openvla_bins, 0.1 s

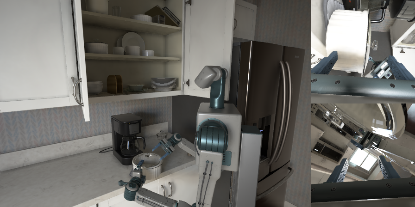R 14 336 1162, -66 35 -67, 66 69 -29, 66. L -85 428 1118, 21 -17 96, -1 -98 -18, 110. Camera 712, -1 -98 -17

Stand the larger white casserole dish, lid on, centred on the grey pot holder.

122 130 132 127 127 113 154 128 128 128 128 128 128 255
